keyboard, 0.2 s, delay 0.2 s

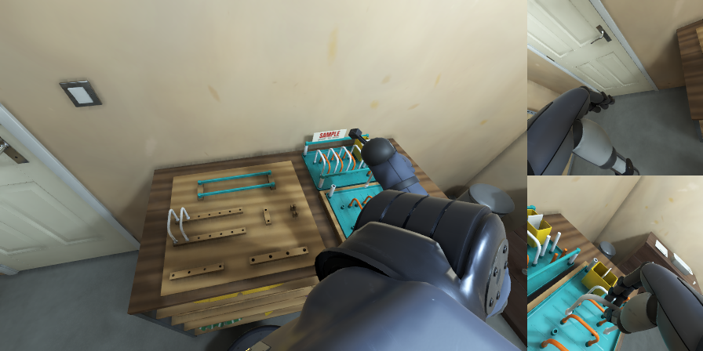R 392 527 453, 16 98 8, 90 -18 39, 5, tips 15 36 125, 24 56 126, 6 56 125, -10 37 63, -21 40 56. L -464 329 -31, 0 100 0, 66 0 -75, 96, tips 15 12 123, 21 -106 124, 4 -106 125, -13 -107 122, -28 -104 102. Base. Head -41 49. Camera 758, 0 75 66, 100 0 0

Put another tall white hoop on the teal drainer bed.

R> d7 f25 s1 e2 x5
